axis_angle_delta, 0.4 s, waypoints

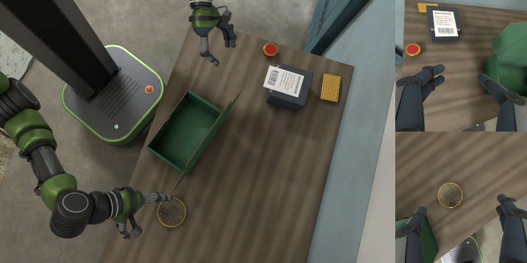R 636 -259 125, 39 -5 -92, -22 -97 -4, 126, tips 0 -75 145, 12 74 147, -12 74 147. L 507 243 149, 64 -6 -77, 8 -99 14, 61, tips 0 40 145, 12 -39 147, -12 -38 147. Base. Camera 710 -117 929, -14 15 -98, 78 63 -1

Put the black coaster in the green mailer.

right position: 3.6 2.5 -0.2; rotation: 0.16 0.84 -0.52 17.8; thumb: 0.0 0.0 0.0; index: 0.0 0.0 0.0; middle: 0.0 -0.1 0.1
left position: 0.0 0.0 0.0; gripper: 6.2; thumb: 0.0 0.0 0.0; index: 0.0 0.0 0.0; middle: 0.0 0.0 0.0
base: 0.0 0.0 0.0
